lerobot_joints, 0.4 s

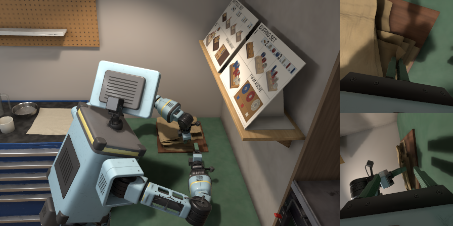R joints 101 42 -96 100 -116 -11 99, 580 -21 93, 45 89 -7, -3 -6 -100, 90. L joints 125 19 -104 83 81 -86 50, 596 123 60, 19 23 -95, -24 -93 -27, 6. Torso joints 377. Base. Camera -190 -1099 1241, 40 73 -56, 89 -45 4
{"right_j1.pos": 100.5, "right_j2.pos": 41.8, "right_j3.pos": -96.1, "right_j4.pos": 100.4, "right_j5.pos": -116.3, "right_j6.pos": -11.3, "right_j7.pos": 98.6, "right_grip.pos": 82, "left_j1.pos": 125.3, "left_j2.pos": 18.8, "left_j3.pos": -104.1, "left_j4.pos": 83.4, "left_j5.pos": 81.2, "left_j6.pos": -86.0, "left_j7.pos": 49.7, "left_grip.pos": 5, "t1.pos": 376.5, "forward.pos": 0.0, "left.pos": 0.0, "turn_left.pos": 0.0}

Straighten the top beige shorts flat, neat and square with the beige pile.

{"right_j1.pos": 100.5, "right_j2.pos": 41.8, "right_j3.pos": -96.1, "right_j4.pos": 100.3, "right_j5.pos": -116.3, "right_j6.pos": -11.4, "right_j7.pos": 98.6, "right_grip.pos": 82, "left_j1.pos": 125.3, "left_j2.pos": 18.3, "left_j3.pos": -103.8, "left_j4.pos": 82.2, "left_j5.pos": 81.5, "left_j6.pos": -86.1, "left_j7.pos": 48.8, "left_grip.pos": 6, "t1.pos": 376.5, "forward.pos": 0.0, "left.pos": -0.1, "turn_left.pos": 0.0}
